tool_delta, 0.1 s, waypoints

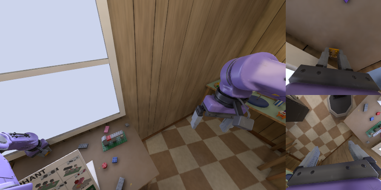R 242 304 207, 0 100 0, -99 0 13, 94. L -698 749 288, -15 98 10, -52 1 -85, 31. Base. Camera 793, 0 61 79, 100 0 0

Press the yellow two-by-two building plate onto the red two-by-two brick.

R499499500500500500500 L550455471496500485489 B500500500
